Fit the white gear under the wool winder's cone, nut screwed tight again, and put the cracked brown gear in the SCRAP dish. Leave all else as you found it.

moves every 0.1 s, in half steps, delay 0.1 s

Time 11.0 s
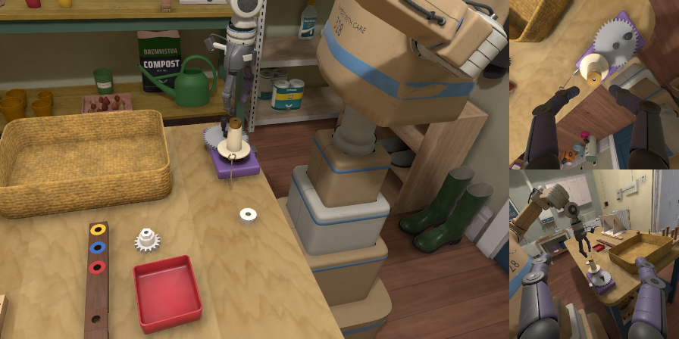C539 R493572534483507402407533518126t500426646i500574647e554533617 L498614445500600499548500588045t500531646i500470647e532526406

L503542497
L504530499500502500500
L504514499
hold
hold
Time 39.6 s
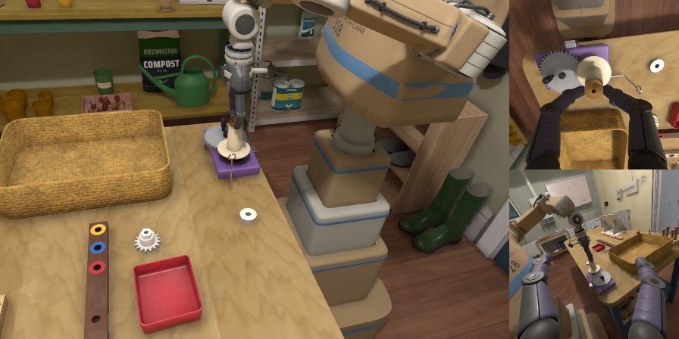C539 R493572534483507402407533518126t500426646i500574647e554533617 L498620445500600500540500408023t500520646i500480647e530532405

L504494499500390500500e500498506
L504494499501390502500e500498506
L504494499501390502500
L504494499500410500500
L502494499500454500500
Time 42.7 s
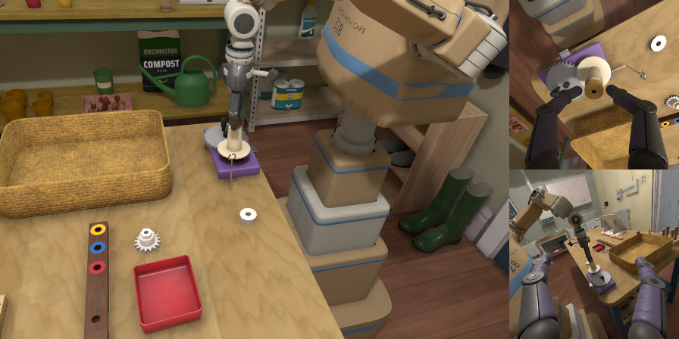C539 R493572534483507402407533518126t500426646i500574647e554533617 L498620446499600499468499405036t500527646i500474647e533524409

L501498498500604500500e509480518
L501498498502606499500e506486515
L504498499500606500500e502496508
L504498499500606500500e499502504
L503496497500604500500e496506501
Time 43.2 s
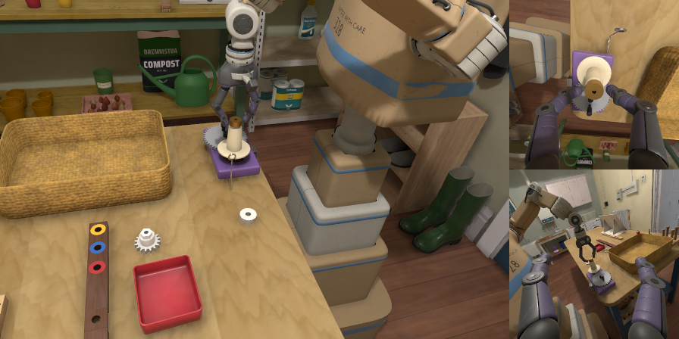C539 R493572534483507402407533518126t500426646i500574647e554533617 L498620446500600500401500485036t500527646i500474647e534521411

L503498497500606500500
L502498499500606500500e500502506
L502498499500604500500e496508501
L503498497500604500500
L503498497500604500500e499500504
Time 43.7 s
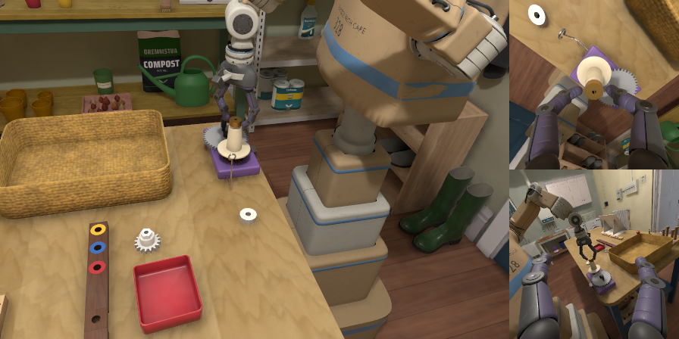C539 R493572534483507402407533518126t500426646i500574647e554533617 L498620446500600500428500569036t500527646i500474647e535521412

L504498499500604500500e496508501
L502498499500606500500
L501498498500606500500e499502504
L503498497500606500500e498504501
L504498499500604500500e499502502
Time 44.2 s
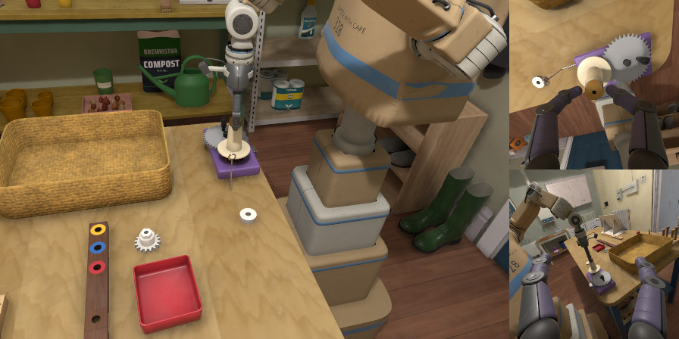C539 R493572534483507402407533518126t500426646i500574647e554533617 L498620446500600500519500598036t500527646i500474647e534521411

L503498497500592500500e496506501
L503498497500550500500
L502498499500516500500
hold
hold
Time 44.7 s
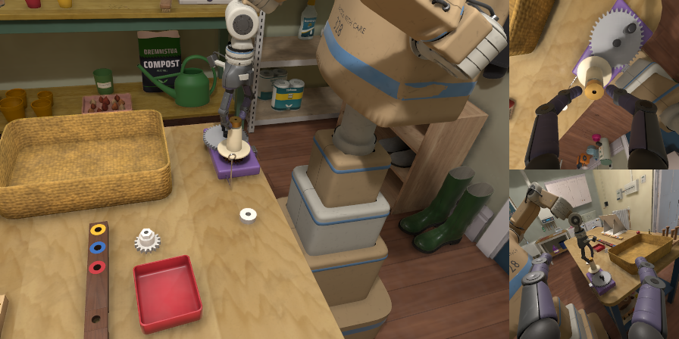C539 R493572534483507402407533518126t500426646i500574647e554533617 L498620446500600499559501581036t500527646i500474647e534521412

hold
Lt500497500i500503500
Lt500494500i500506500
hold
Lt500494500i500506500
Lt500499500i500506500
Lt500495498i500507497
Lt500491496i500514494
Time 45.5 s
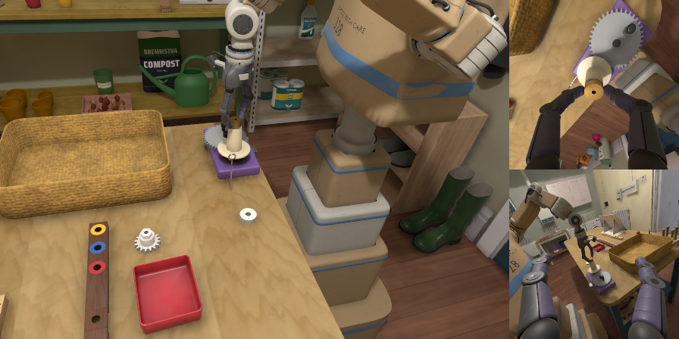C539 R493572534483507402407533518126t500426646i500574647e554533617 L498620446500600499558501581024t500521646i500480647e534521411

Lt500485494i500520491
L504496499500498500500
L504496499500468500500
L503496497500428500500
L503496497501404502500
L504496499501398502500
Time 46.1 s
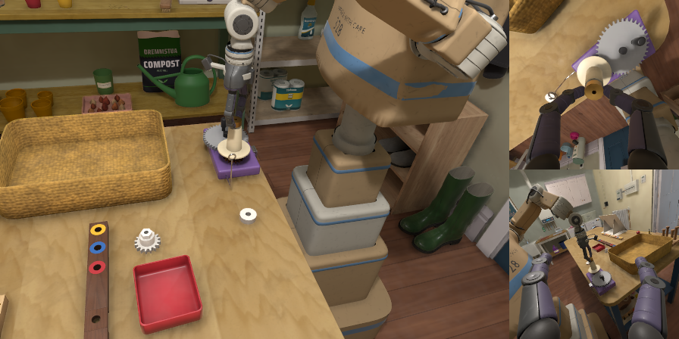C539 R493572534483507402407533518126t500426646i500574647e554533617 L498620446500600500516501599023t500520646i500480646e533524409

L504494499500398500500
L503494497500398500500
L504496499500398500500
L504494499500396500500
L503494497501398502500
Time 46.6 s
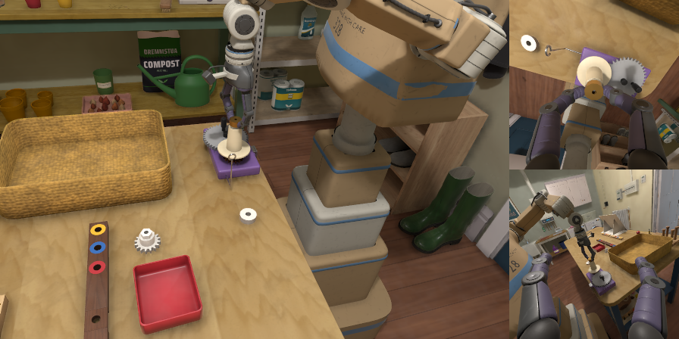C539 R493572534483507402407533518126t500426646i500574647e554533617 L498620446500600500421500561023t500520646i500480646e531530406

L504494499501398502500e496514499
L504494499500398500500e498502509
L504494499500396500500e500496508
L504494499500396500500
L503494497500398500500e500500506
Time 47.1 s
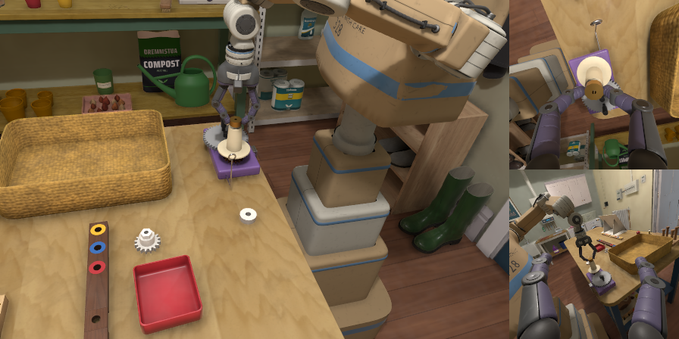C539 R493572534483507402407533518126t500426646i500574647e554533617 L498620446500600500402500478023t500520646i500480646e530532405

L503494497500396500500
L504492499500396500500e502494506
L503492497500398500500e500498506
L504494499501398502500e500498506
L504492499501398502500e501496504
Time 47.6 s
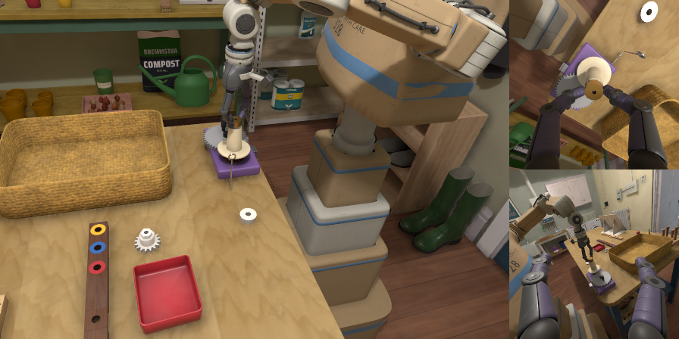C539 R493572534483507402407533518126t500426646i500574647e554533617 L498620446500600500464500407023t500520646i500480646e530531405

L503492497500396500500e502496506
L503492497500396500500e499500504
L503492497500396500500e499500504
L503492497500396500500e501496504
L503492497501400502500e501496504
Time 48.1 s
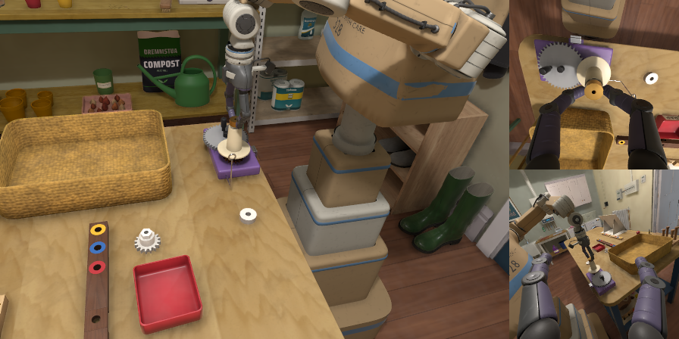C539 R493572534483507402407533518126t500426646i500574647e554533617 L498620445500600500557500418023t500520646i500480647e530531405

L504492499501428502500
L504496499500470500500
hold
hold
L503482497500506500500
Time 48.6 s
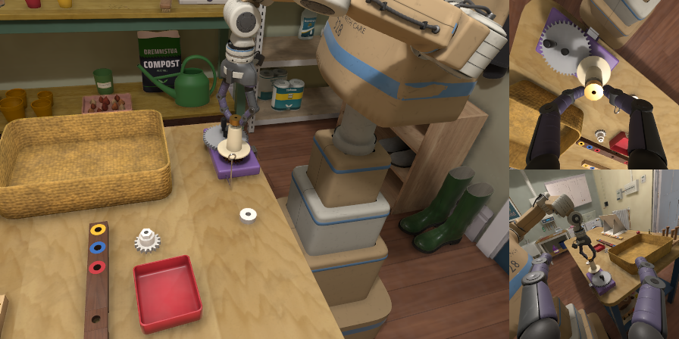C539 R493572534483507402407533518126t500426646i500574647e554533617 L498619445500600499581500441023t500520646i500480646e530531405

L502466491500512500500e511472501
L494468462500516500500e512472484
L488478431500518500500e512482461
L482490412500518500500e514490451
L480496404500518500500e514494451
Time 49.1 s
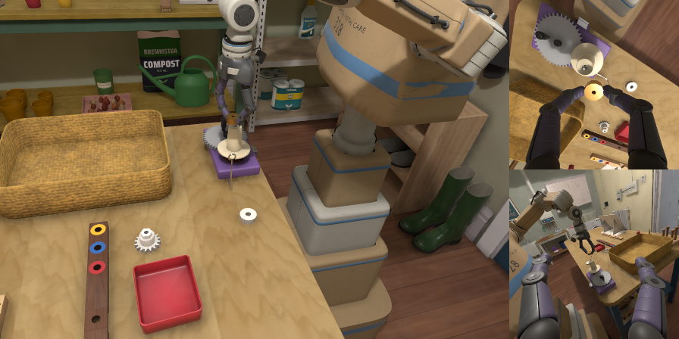C539 R493572534483507402407533518126t500426646i500574647e554533617 L495613432500600500572500430023t500520646i500480646e534526397

L480498402500518500500e513498455
L480502404500518500500e512502460
L483514407500520500500e508510467
L482530410498522501500
L487556429498524501500
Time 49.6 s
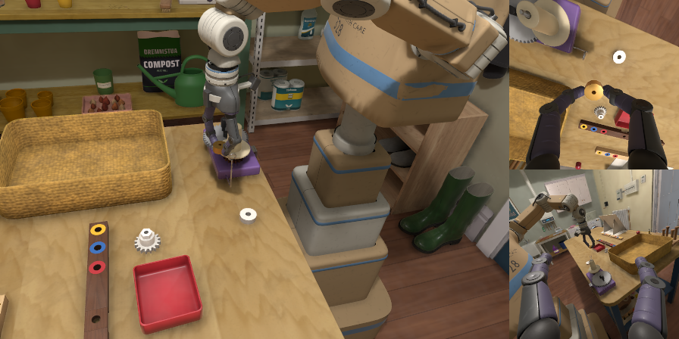C539 R493572534483507402407533518126t500426646i500574647e554533617 L489617406500600500557500418023t500520646i500480646e537527386

L491576451501524502500e485564477
L496590470501522502500
L501594487499520502500
L503594497498520501500e483572505
L504588501500518500500
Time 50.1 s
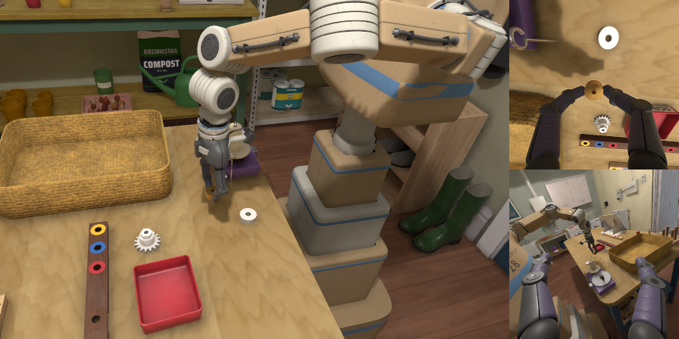C539 R493572534483507402407533518126t500426646i500574647e554533617 L488645399501600500537499407023t500520646i500480646e533545382

L502564501501512502500
L504542499501508502500e497542503
L504524499
L504514499
L502504499
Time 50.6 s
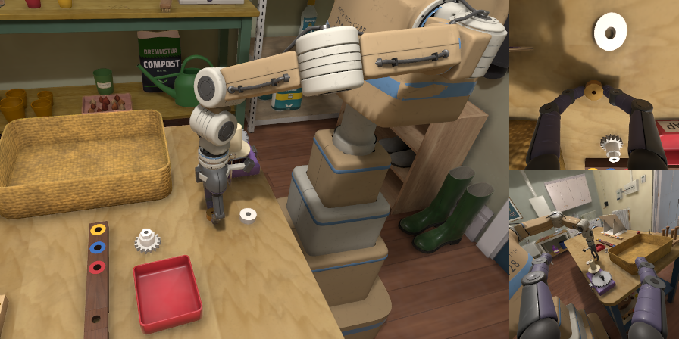C539 R493572534483507402407533518126t500426646i500574647e554533617 L488654399500600500532500405023t500520646i500480646e532555383

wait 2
Lt500490497i500515495
Lt500497499i500505499
Lt500501500i500499500
Lt500503500i500497500
Lt500505500i500495500
Lt500512500i500488500
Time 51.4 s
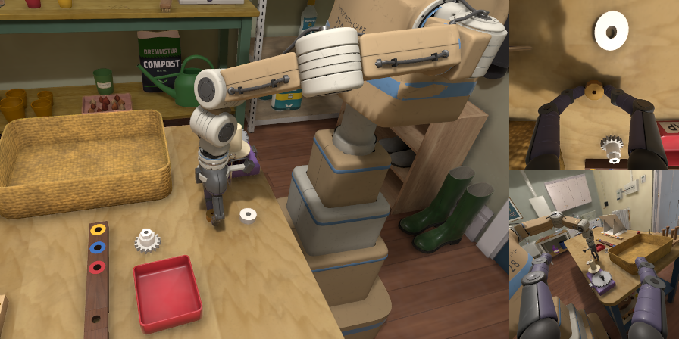C539 R493572534483507402407533518126t500426646i500574647e554533617 L488654399500600500532500405029t500523646i500478646e532555383

Lt500513500i500487500
Lt500511500i500487500
Lt500503500i500490500
Lt500498500
hold
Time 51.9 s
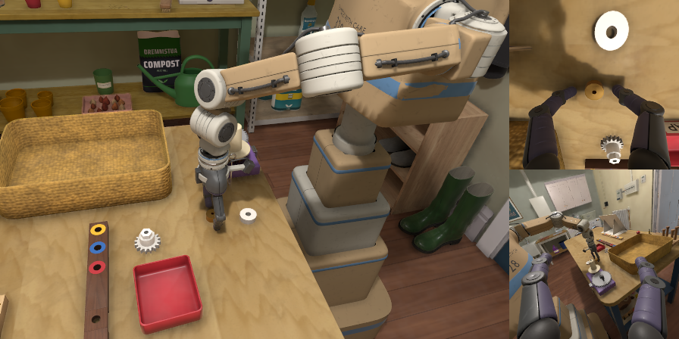C539 R493572534483507402407533518126t500426646i500574647e554533617 L488654399500600500532500405055t500535646i500463646e532555383

Li500499500
Li500499500
Lt500493499i500510499
Lt500488497i500518497
Lt500486497i500521496
L504494499t500505501i500498501
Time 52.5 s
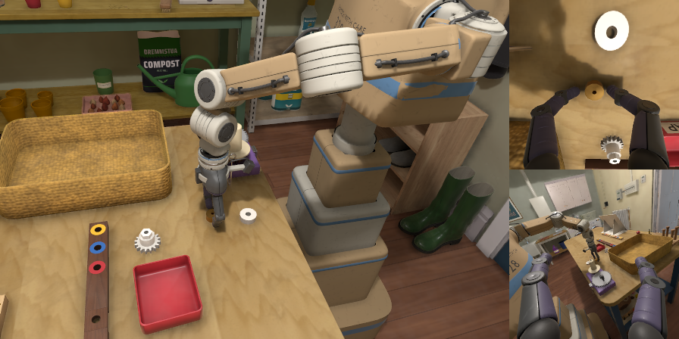C539 R493572534483507402407533518126t500426646i500574647e554533617 L488654399500600500532500405026t500522644i500479643e532555383

L504474499i500491503
L502448499501502502500t500511502i500488503
L505424505500510506500t500504501i500495501
L508406514499520513500t500501500
L512404520500526515500
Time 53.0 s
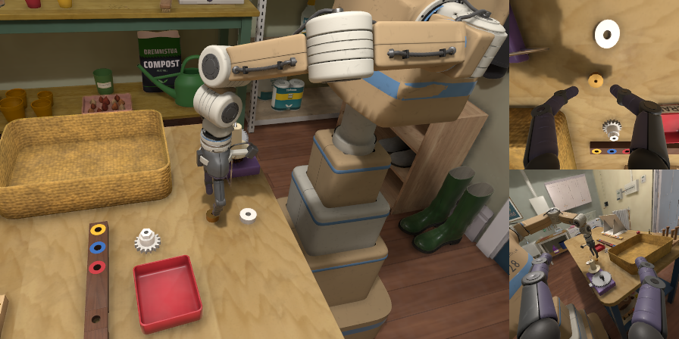C539 R493572534483507402407533518126t500426646i500574647e554533617 L488639401494600500525501403049t500533646i500468647e535544378

L513408525500528516500
L519420538501530518500e527442484
L525432553501530518500e521452494
L533450570500528516500e511466503
L539464583502528516500
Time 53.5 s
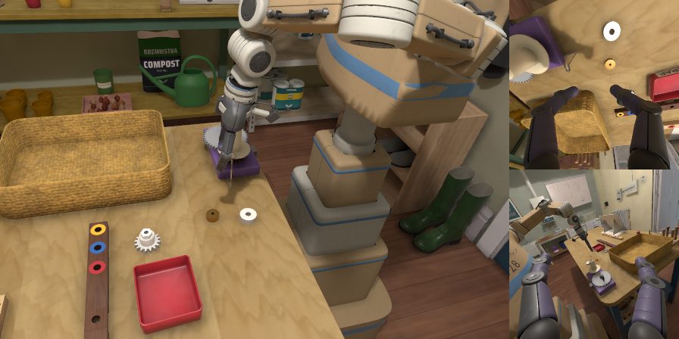C539 R494572534483507402407533518126t500426646i500574647e554533617 L493618414477597503497502400048t500533646i500468647e542530374

L541476590502526514500
L542480594502524514500
L542484592502524514500
L539488585502524514500
L522506558501516510500
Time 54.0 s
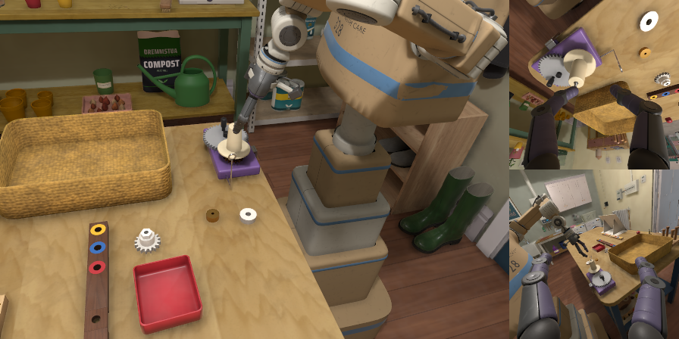C539 R493572534483507402407533518126t500426646i500574647e554533617 L504614441464593511471500404048t500533646i500468647e538526385

L504524530501508504500
L497520511
hold
hold
hold
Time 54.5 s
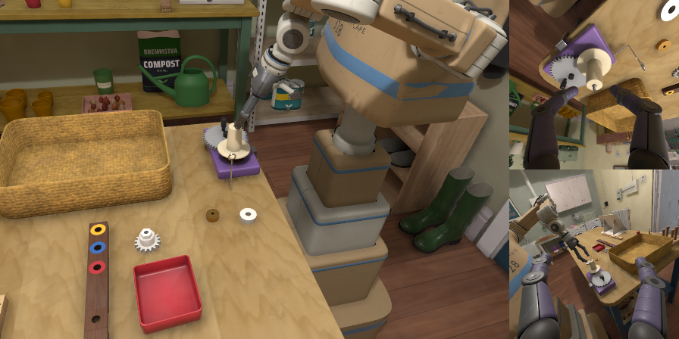C539 R493572534483507402407533518126t500426646i500574647e554533617 L503617444464593512470500405048t500533646i500468647e535528388

hold
hold
hold
L498510499
L494524502501500502500e491514511
L490532503
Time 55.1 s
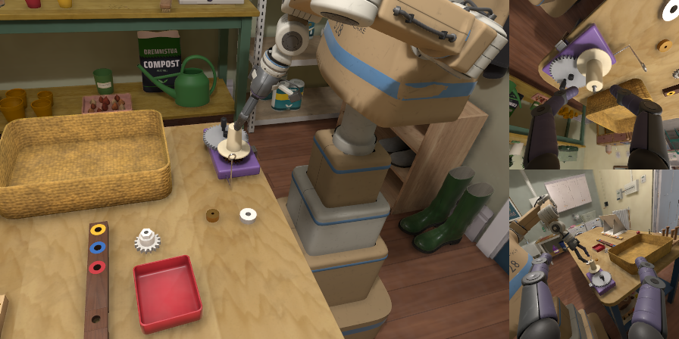C539 R493572534483507402407533518126t500426646i500574647e554533617 L502620444464592512470500405048t500533646i500468647e534530389

L488534503
L488530501
L492522500499500502500
L498510501
L502502499
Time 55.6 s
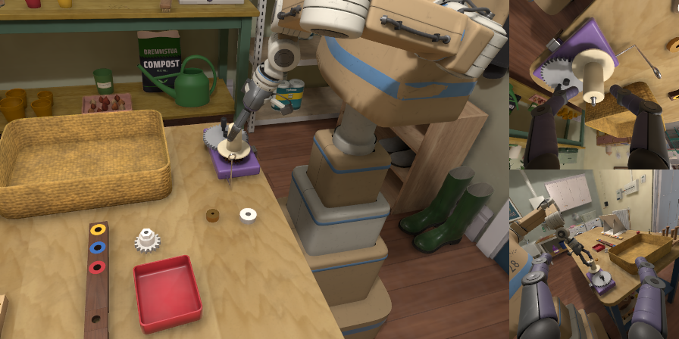C539 R493572534483507402407533518126t500426646i500574647e554533617 L499628445463592511470499405048t500533646i500468647e532536391

hold
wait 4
L502496501
hold
hold
hold
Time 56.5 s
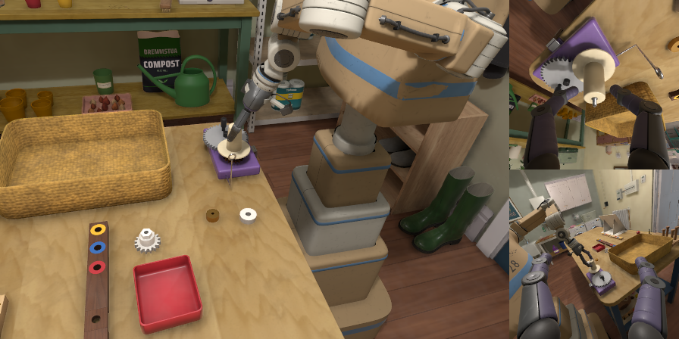C539 R493572534483507402407533518126t500426646i500574647e554533617 L499627445463592511470499405048t500533646i500468647e532536391

Lt500495500i500505500
hold
Lt500495500i500505500
Lt500495500i500505500
Lt500495500i500505500
Lt500495500i500505500
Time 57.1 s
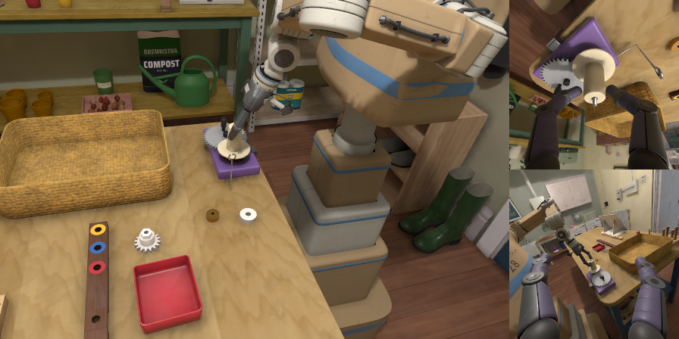C539 R493572534483507402407533518126t500426646i500574647e554533617 L499627445463592511470499405032t500524646i500475647e532536391

Lt500495500i500505500
Lt500498499i500503499
Lt500494498i500511497
Lt500489496i500518494
L503486497t500487496i500520493
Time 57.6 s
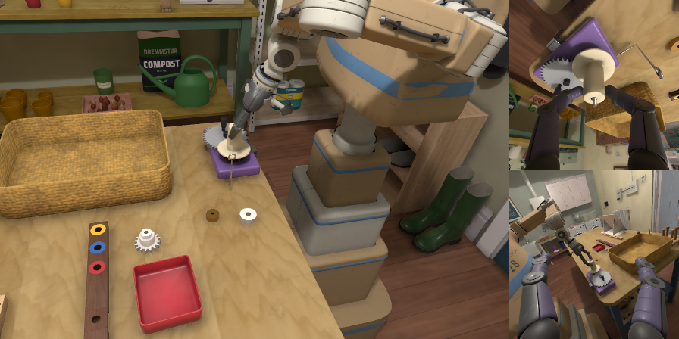C539 R493572534483507402407533518126t500426646i500574647e554533617 L499628445463592511470499405029t500523646i500477647e532536391

L503462497t500486495
L504442499i500519493
L504432499
L502428499
L501426498
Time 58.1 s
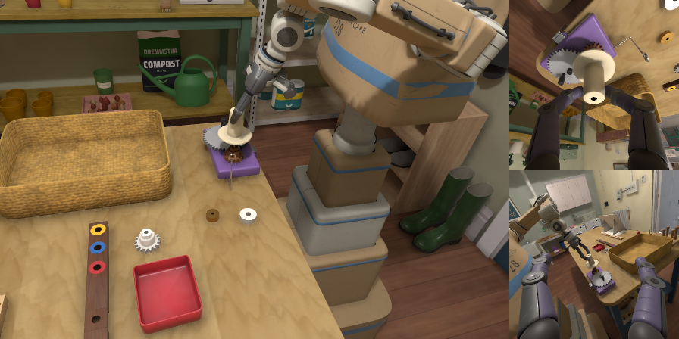C539 R493572534483507402407533518126t500426646i500574647e554533617 L499613445462592511470499405028t500522645i500478646e536526390

L502430485500498500500e528454488
L504436462500490500500e534458474
L505454434499482498500e534476458
L503480412499476498500e533494446
L503494398500472500500e533504439
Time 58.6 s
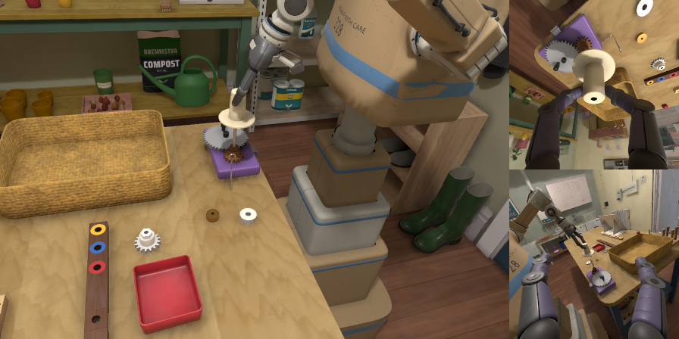C539 R493572534483507402407533518126t500426646i500574647e554533617 L499599429462592506484500401028t500522645i500478646e545518380

L505498395500470500500e535508439
L506498399500470500500e537508444
L505498397500470500500e539512446
L505498397498472501500e540514450
L505500397498472501500e540512456
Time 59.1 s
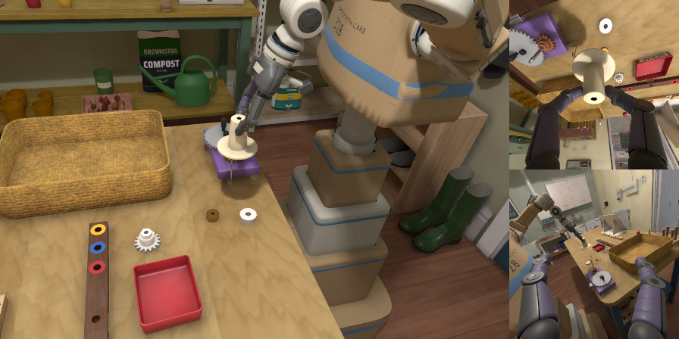C539 R493572534483507402407533518126t500426646i500574647e554533617 L500599403461592497509500400028t500522645i500478646e557521364

L504510399500470500500e536512463
L504526408500472500500e526524466
L504552422498478501500e514536469
L504578445498486501500
L502592470498492501500
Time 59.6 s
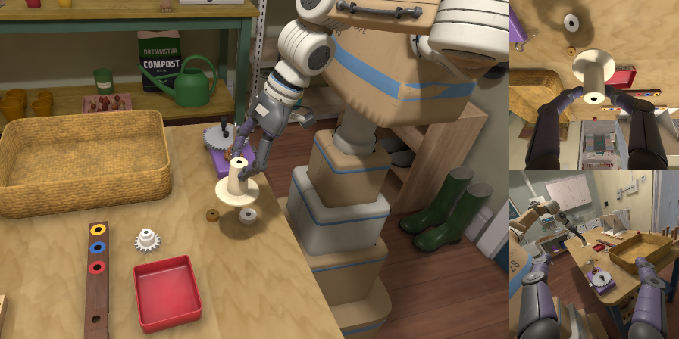C539 R494572534483507402407533518126t500426646i500574647e554533617 L501611381463592488531500405028t500522645i500478646e563529354

L503598489
L504600499
L502596501501500502500e476552502
L502578501
L502554501
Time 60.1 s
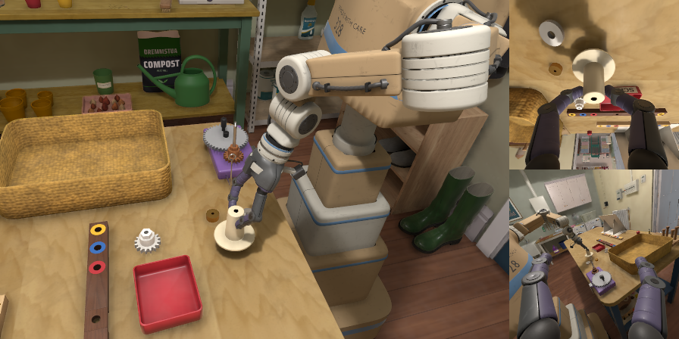C539 R493572534483507402407533518126t500426646i500574647e554533617 L501639379464592487533500405028t500522645i500478646e557544354

L501530504
L502518501
L502510501e498518499
hold
hold
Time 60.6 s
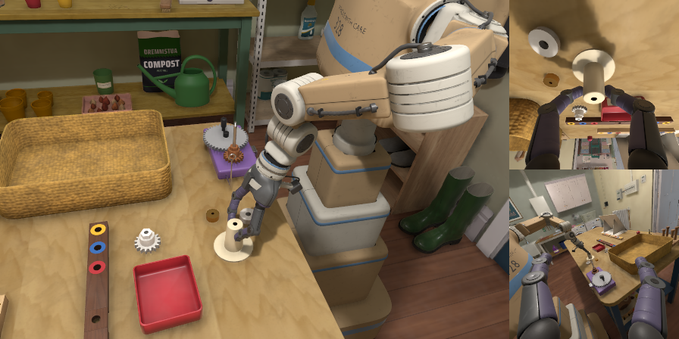C539 R493572534483507402407533518126t500426646i500574647e554533617 L501643380463592487532500405028t500522645i500478646e556548354

hold
Lt500493498i500510497
Lt500500501i500501500
Lt500502500i500498500
Lt500504500i500496500
Lt500508500i500492500
Lt500508500
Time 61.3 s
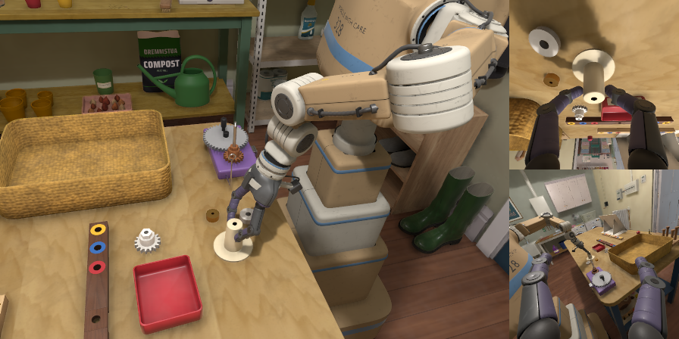C539 R493572534483507402407533518126t500426646i500574647e554533617 L501643380463592487532500405034t500526646i500475647e556548354

Lt500505500
Lt500501500i500498500
L506486498
L511466501
L521450515500504500500
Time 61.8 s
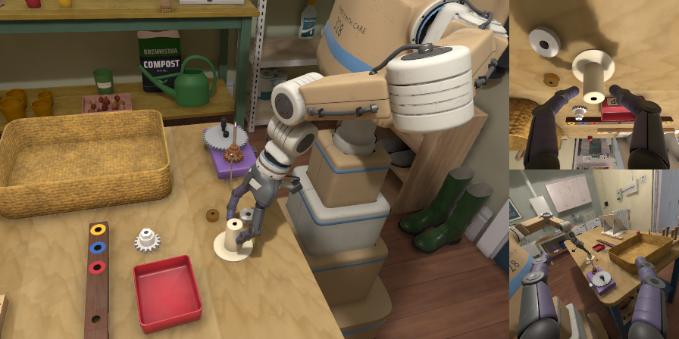C539 R493572534483507402407533518126t500426646i500574647e554533617 L501640380463592487532500405046t500531646i500469647e557546353

L535446538500510500500
L541458561501518502500
L540480580501524502500
L532496589501528502500e457488539
L521500594501530502500
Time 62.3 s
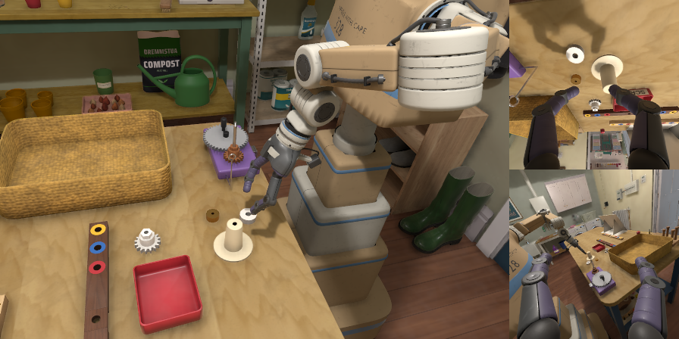C539 R494572534483507402407533518126t500426646i500574647e554533617 L510631395460591493517500401046t500531646i500469647e553540358

L511498594501530502500
L505498596501530502500
L501498597501528502500
L499498596501528502500
L495500595501530504500e460502567
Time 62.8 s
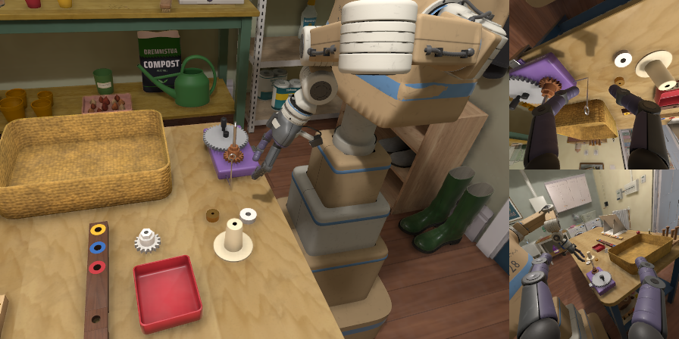C539 R493572534483507402407533518126t500426646i500574647e554533617 L511632425458591505487500401046t500531646i500469647e538540376

L491502596501530504500
L482512577501522502500
L469528552502512501500
L462532529502506501500
L464530514
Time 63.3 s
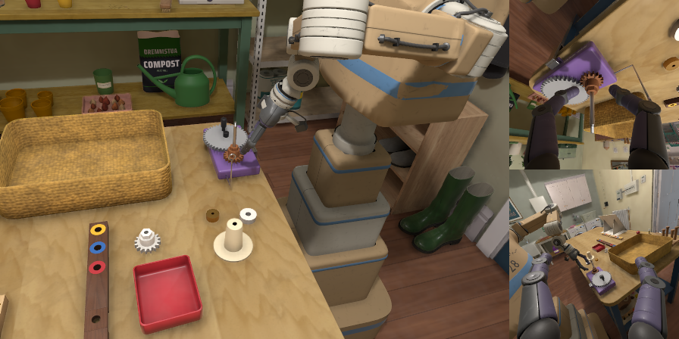C539 R493572534483507402407533518126t500426646i500574647e553533617 L504636444458590513470500405046t500531646i500469647e531546388

L479520506
L492508502
hold
hold
hold
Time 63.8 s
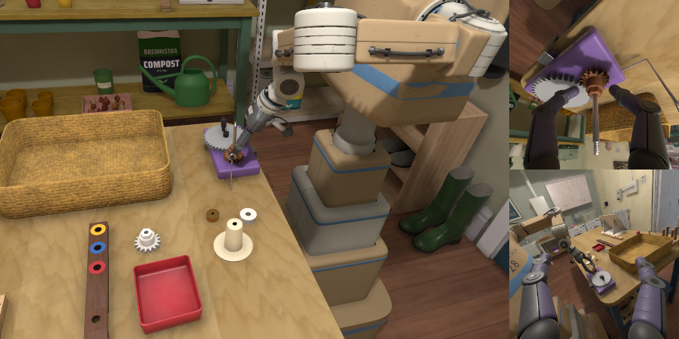C539 R493572534483507402407533518126t500426646i500574647e554533617 L500640445458590513469500405046t500531646i500469647e530549389

hold
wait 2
L498508499
L493516498
L495512497500502500500
hold
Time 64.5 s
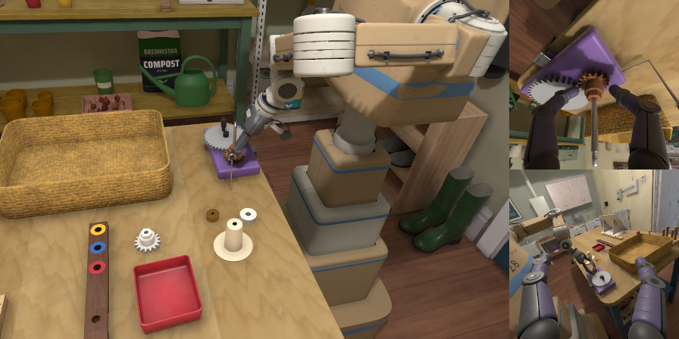C539 R493572534483507402407533518126t500426646i500574647e554533617 L499643445458590514469500405046t500531646i500469647e530552389

L504498499
hold
Lt500495500i500505500
hold
Lt500495500i500505500
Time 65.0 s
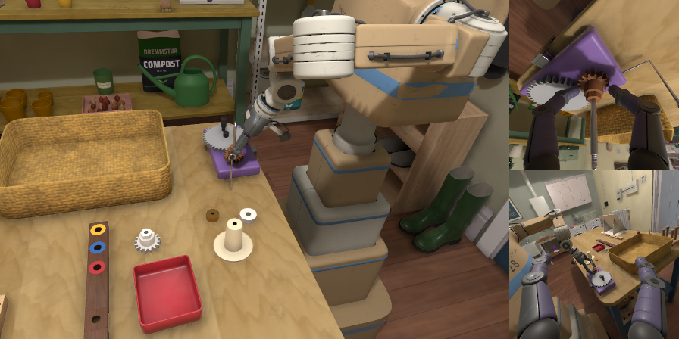C539 R493572534483507402407533518126t500426646i500574647e554533617 L499643445458590514469500405038t500527646i500472647e530552389

Lt500495500i500505500
Lt500495500i500505500
Lt500495500i500505500
Lt500495500i500505500
Lt500498500i500502500
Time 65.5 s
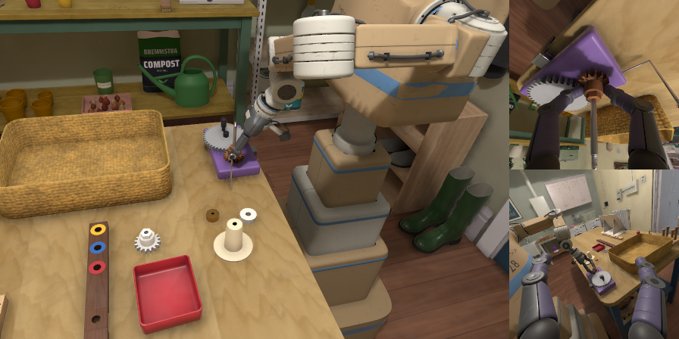C539 R493572534483507402407533518126t500426646i500574647e554533617 L499643445458590514469500405027t500521646i500477647e530552389

Lt500496498i500508497
Lt500491496i500515494
L502494499t500487495i500520492
L502474499
L504452499
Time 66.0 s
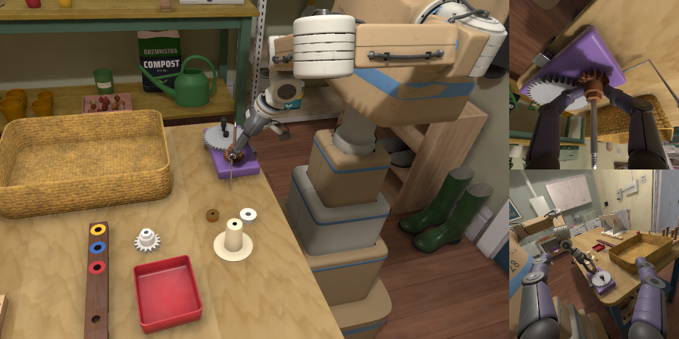C539 R493572534483507402407533518126t500426646i500574647e554533617 L499639445458590514469500405024t500520645i500479646e530550388

L504436499e505450503
L502430499e509442502
L502424499
L503424497
L501426498
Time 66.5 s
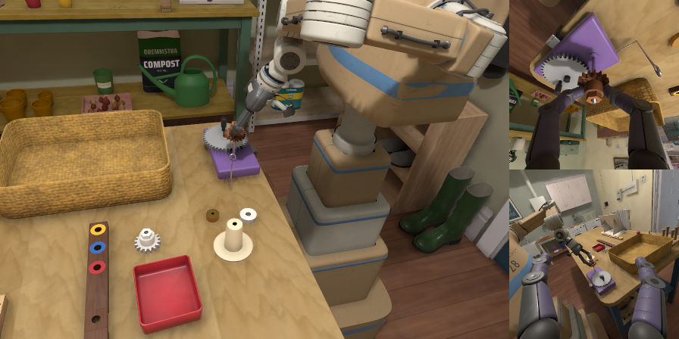C539 R493572534483507402407533518126t500426646i500574647e554533617 L499620445458590514469500405024t500520645i500479646e533535388

L498428494500498500500
L488444472500492500500
L473462447500484500500
L461492426500480500500
L456516414500476500500e514516461
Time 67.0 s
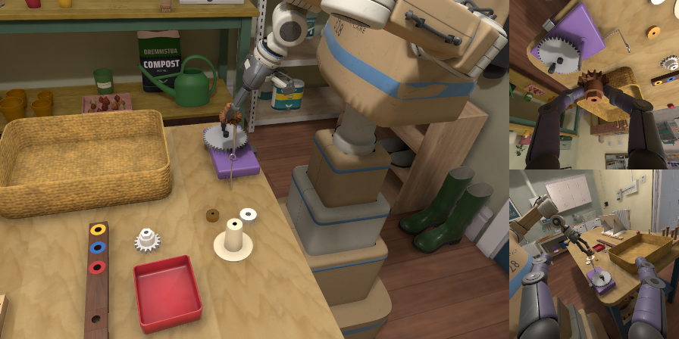C539 R493572534483507402407533518126t500426646i500574647e554533617 L492611432457590509481500402024t500520645i500479646e539529380

L459524412500474500500
L461522411498476501500
L465522408498476501500
L469524407501476502500
L472524406501476502500
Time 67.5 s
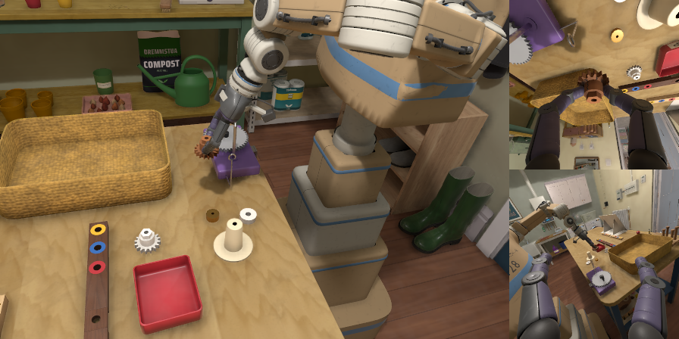C539 R493572534483507402407533518126t500426646i500574647e554533617 L482618409456590499502500400024t500520645i500479646e543536369

L476522405500476500500e512520476
L480522402498476501500e513516478
L482522403499476502500e515518477
L485522400501476502500e515520477
L490520401500478500500
